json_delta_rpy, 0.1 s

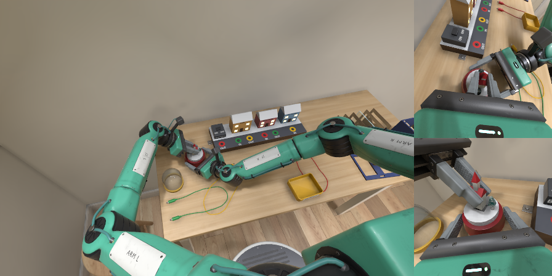R 615 256 21, 78 50 -38, 54 -84 0, 96. L 620 257 78, -7 -72 -69, -100 0 10, 19. Base. Camera 135 318 817, 58 -14 -81, -25 -97 -1

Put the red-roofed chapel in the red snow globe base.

{"right": {"grip": 0.78}, "left": {"position": {"x": 0.4, "y": 0.1, "z": -0.9}, "grip": 0.10}}
